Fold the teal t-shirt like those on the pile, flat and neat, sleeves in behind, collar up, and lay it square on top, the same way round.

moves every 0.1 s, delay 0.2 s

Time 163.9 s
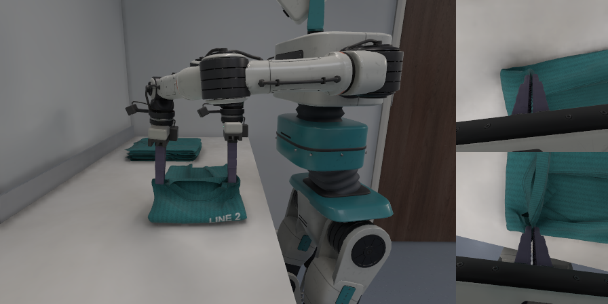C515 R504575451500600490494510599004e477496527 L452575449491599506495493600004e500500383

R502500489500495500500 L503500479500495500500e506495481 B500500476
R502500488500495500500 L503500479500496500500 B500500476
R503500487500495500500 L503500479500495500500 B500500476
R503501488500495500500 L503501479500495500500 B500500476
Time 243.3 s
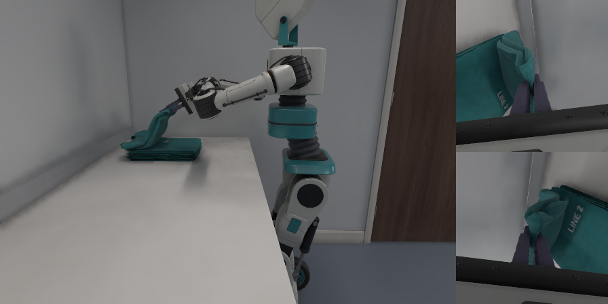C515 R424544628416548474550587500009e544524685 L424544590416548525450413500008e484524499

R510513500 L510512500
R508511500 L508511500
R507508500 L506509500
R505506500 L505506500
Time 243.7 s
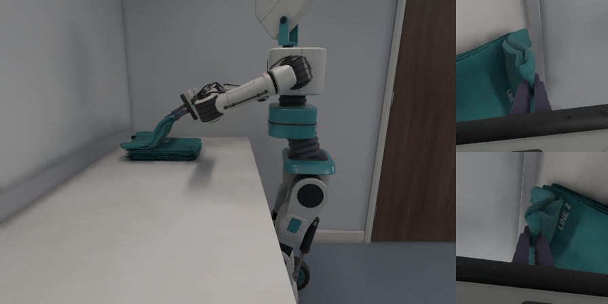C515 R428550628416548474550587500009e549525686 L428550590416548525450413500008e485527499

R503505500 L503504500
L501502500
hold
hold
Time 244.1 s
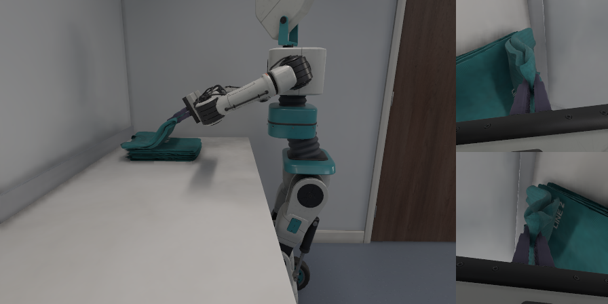C515 R431554628416548474550587500009e551526687 L431554590416548525450413500008e486529499

R502501501 L502501500
R505502501 L505502501
R508504501 L508504501
R510506501 L510506501
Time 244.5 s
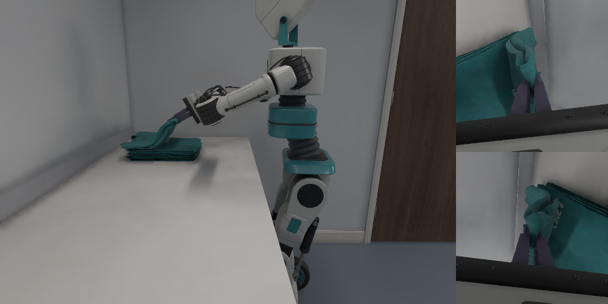C515 R432554629416548474550587500009e551526687 L432554591416548525450413500008e486529499

R511508501 L511509501
R512510501 L512510501
R512512501 L512512501
R512513500 L512513500
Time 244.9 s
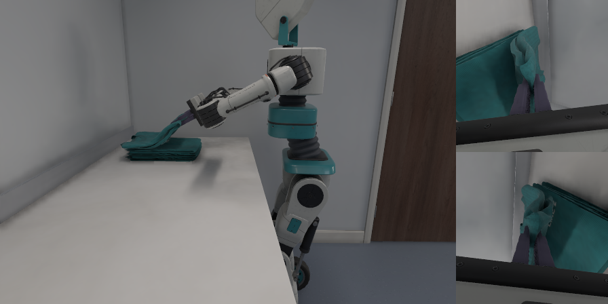C515 R436557629416548474550587501009e555526688 L436558591416548525450413500008e487531499

R511514500 L511514500
R510515500 L510515500
R509516500 L509516500
R508516500 L508516500
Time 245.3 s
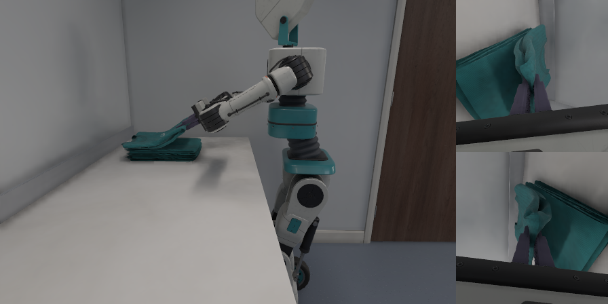C515 R441563629416548474550587501009e560527689 L441563591416548525450413500008e489535500

R507516500 L507516500
R507516500 L507516500
R507516500 L507516500
R506516500 L506516500500500501500e503505500
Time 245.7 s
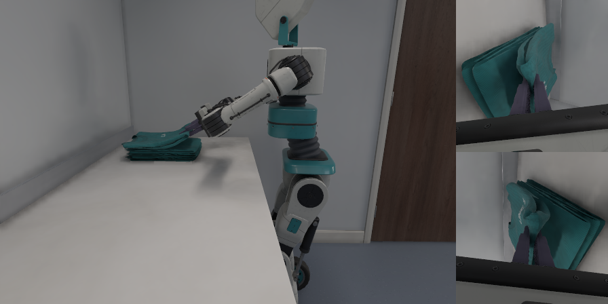C515 R445571629416548474550587500009e563529688 L445571591416548525450413500008e491539500

R505515500500500501500 L504515500
R504513501 L503512500
R502509501 L503509500
R501505500 L502506500
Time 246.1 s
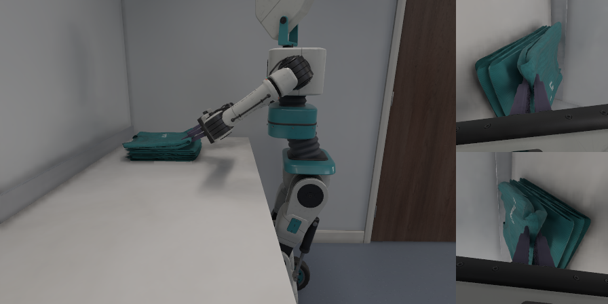C515 R447578629416547474549587500009e566532687 L447578591416547525451413500008e493541500

R501503500500500500500
L500501500
hold
hold
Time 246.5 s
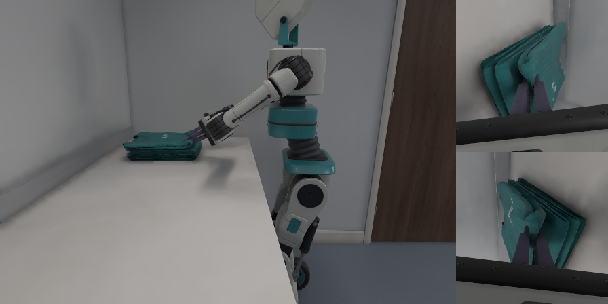C515 R448579629416547474548588500009e567534687 L448580591416547525451413500008e494543500

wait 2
R502501501 L502500501
R504501502 L504501502
R505502502 L505501502
R506502501 L505501501
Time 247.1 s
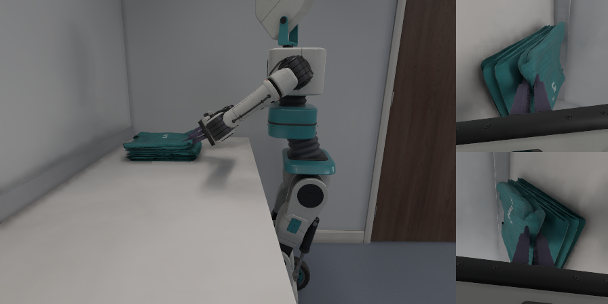C515 R448580629416547474548587500009e567533687 L448580591416547525451413500008e494543500

R506502500 L505501500
R505503500 L504502500
L503502500
R502502500
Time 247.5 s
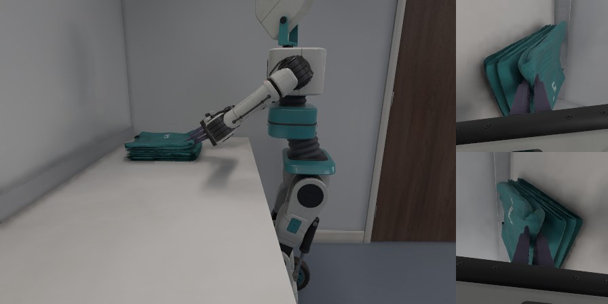C515 R450580630415546474548588500009e569533687 L450580592415547525451413500008e495544501

L501500500500500500500
hold
R502501500500500499510 L500500500500500500510
R502501500500500499505 L500500500500500500506
hold
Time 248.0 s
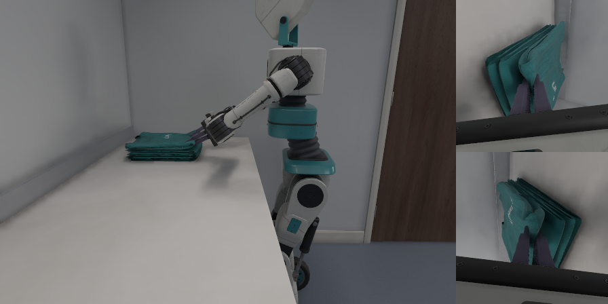C515 R450580630415547474548588500009e570533687 L451580592415547525451413500008e495544501

hold
R500502500
hold
hold
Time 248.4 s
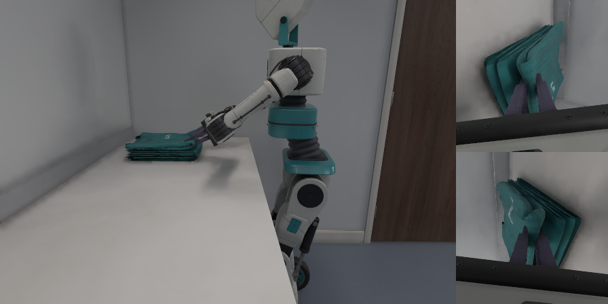C515 R451580630416547474548587500014e570533687 L451580592415546525452412500016e495544501

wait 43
R500501500500500500510 L499501500500500500510
L499500500
R499500500500500500520 L498499500500500500520
R498498500 L497497500
R499501500499500498511 L498500500500500499512
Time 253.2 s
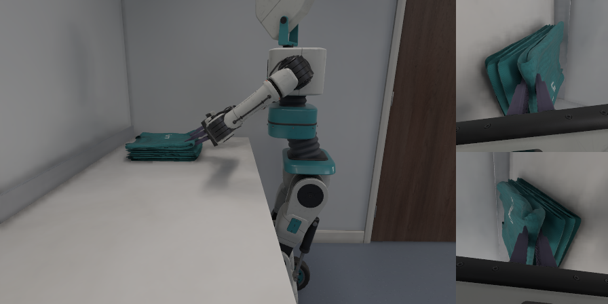C515 R451580630415546474548588501016e570533687 L451580592415547525452412500015e495544501

R498499500 L497499500500500499500
R498501500 L498501501
R497499500500500499500 L497499501
R497498500 L497497501
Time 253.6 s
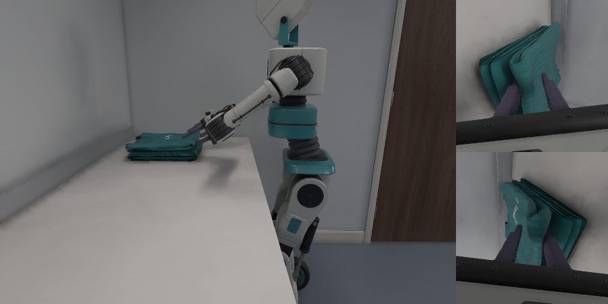C515 R450577630415546473548588500042e569532688 L450578592415546525453412500043e494543501

R499498500 L499498500
R502499500 L502499500
R508500500 L508500500
R513500500 L513500500
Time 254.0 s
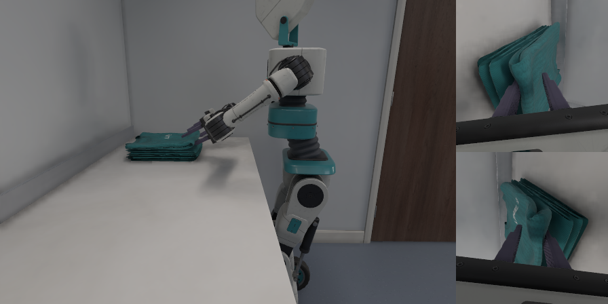C515 R449577630416547473549587500043e568531688 L449577592415547525452412500044e494543501

R515501500 L516500501
R515501500 L516501501e502501503
R515501500 L515501501
R516501500 L515501500
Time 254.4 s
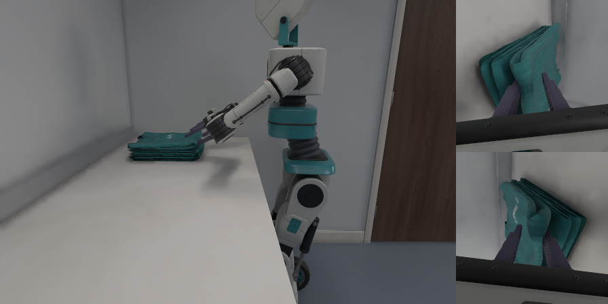C515 R454576630416547474548588500043e572530689 L454576592415546525452412500044e495544501

R516501500 L516501500
R516501500 L515500500
R515501500 L514500501
R514501500 L514501501
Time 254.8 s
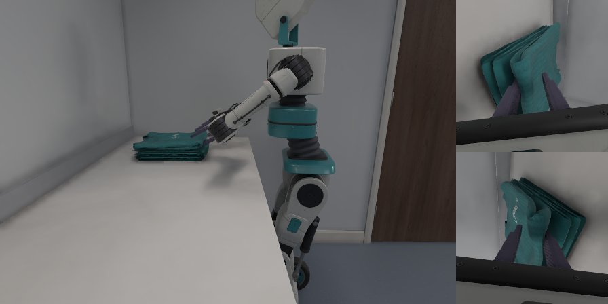C515 R461576630415546474548588500043e577527690 L461577592415546525452412500044e496545503

R511501500 L511501500
R507501499 L507500500
R504500500 L503500500
R502500500
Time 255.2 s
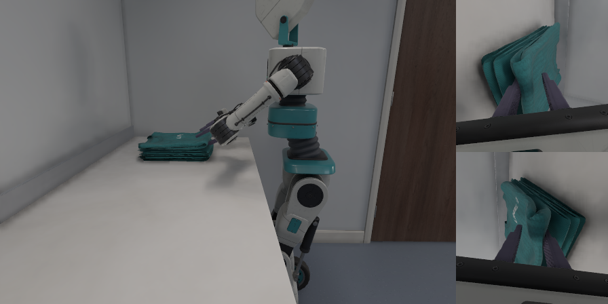C515 R467576630415546474548588500043e582524691 L466577592415546525452412500044e498547504

hold
hold
R500501500 L500502500
R500502500
L499502500
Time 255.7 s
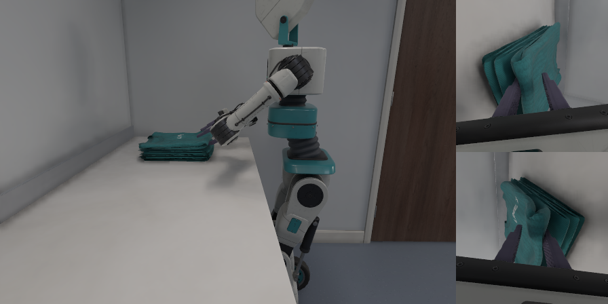C515 R467576630416547474548588500043e582524691 L467577592415546525452412500044e498547504

R498501500 L498502500
R496501500 L496501500
R495501500 L494501500
R494501500 L493501500
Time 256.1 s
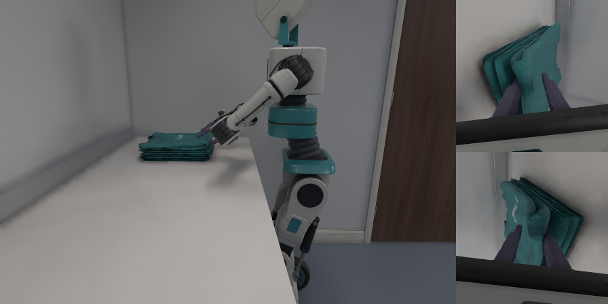C515 R467577630416547474549587500043e582524691 L467577592415547525452412500044e498547504

R493501500 L493501500
R491500500 L492501500
R490500500 L490500500
R490500500 L490500500
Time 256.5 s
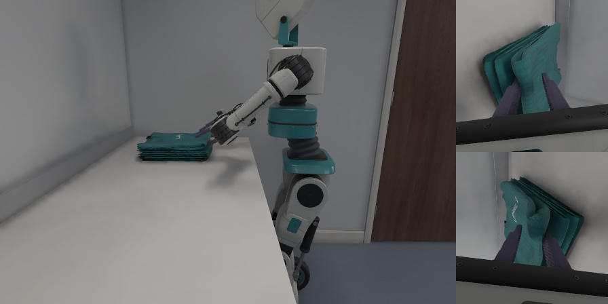C515 R466577630416547473549587500043e580525691 L465577592415547525452412500044e498547504

R491501499 L490501500
R491501500 L491501500
R491501500 L491501500
R491500500 L491501500e495495499
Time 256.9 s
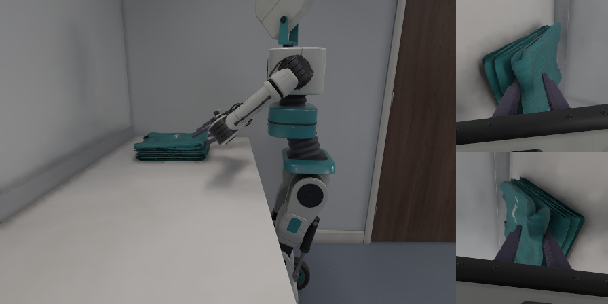C515 R461577630416547474549587500043e577527690 L461577592415547525452412500044e497546503

R491501500 L491501500
R490501500 L491500500
R490501500 L491500500
R490501500 L491501500
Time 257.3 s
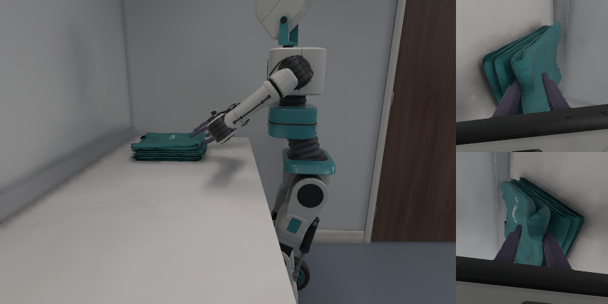C515 R457577630416547473549587500043e574528689 L458577592415547525452412500044e495544502

R491501500 L491501500
R492501500 L492501500
R492501500 L493500500
R493501500 L494500500
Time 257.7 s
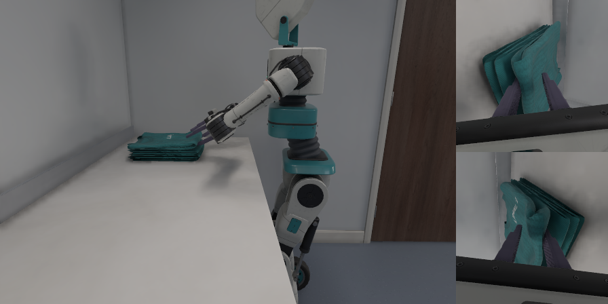C515 R453577630416547473549587500043e571530689 L454577592415547525452412500044e494543501

R495501500 L495501500
R496501501 L496501500
R497501501 L497501500
hold
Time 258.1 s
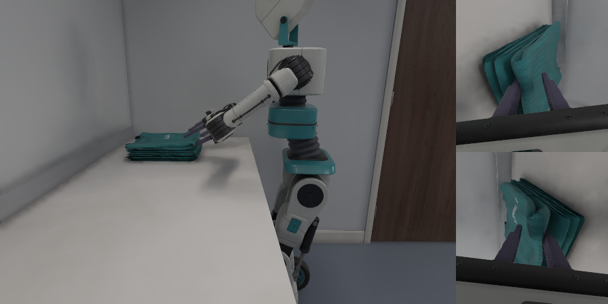C515 R451577630416547473549587500043e569531688 L452577592415547525452412500044e494543501

hold
R498497500500500499503 L498497500500500499503
R498494500500500498507 L498493501500500498506
R499491500 L499490501
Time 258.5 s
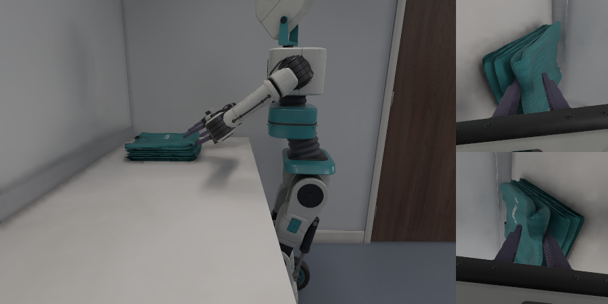C515 R450577630416547473549587500043e569531688 L451577592415547525452412500044e494543501

R501490500 L501490501
R502493500 L502493500
R502496500 L503497500
R505498500 L505499500
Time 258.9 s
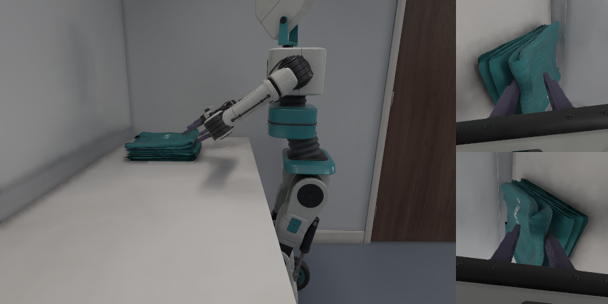C515 R450574630417549473550586500050e568528689 L451573592416548525450413500050e493541501

R508499500 L509499500
R510500500 L511500500
R510500500 L510501500
R506500500 L506500500
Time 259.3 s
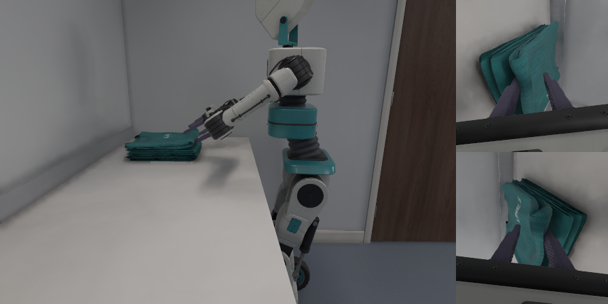C515 R452572630417548473550587500050e569527690 L452572592416548525450413500050e493542501

R502500499
hold
hold
hold
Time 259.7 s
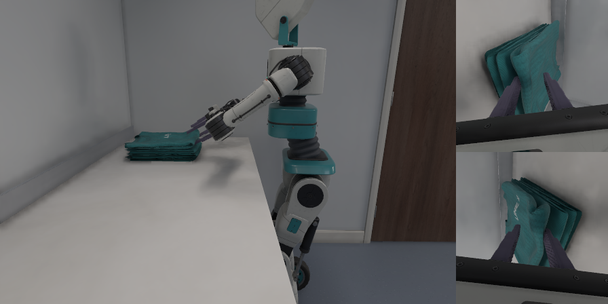C515 R455572630417548473550587500050e571525691 L456572592416548525450413500050e494543502

R502500500 L502500500
R504500501 L504500500
R506500501 L506500500
R509500501 L508500499500500499500
R512500501500500499500 L510501499
